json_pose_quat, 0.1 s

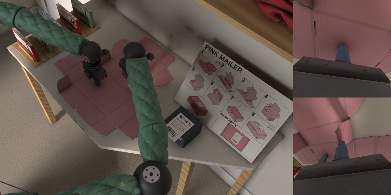R 844 -5 73, 0 18 -98, 5 -98 -18, 0. L 746 117 15, 0 0 -100, 6 -100 0, 0. Base. Camera 347 -705 1185, 36 43 -82, 76 -65 0
{"right": {"position": [0.844, -0.005, 0.073], "rotation": [0.091, -0.996, -0.026, 0.000], "gripper": 0.000}, "left": {"position": [0.746, 0.117, 0.015], "rotation": [0.000, 1.000, 0.029, 0.002], "gripper": 0.000}, "base": [0.000, 0.000, 0.000]}

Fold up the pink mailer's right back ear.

{"right": {"position": [0.844, 0.010, 0.034], "rotation": [0.020, -0.999, -0.026, 0.000]}, "left": {"position": [0.746, 0.118, 0.010], "rotation": [0.001, 1.000, 0.029, 0.000]}}
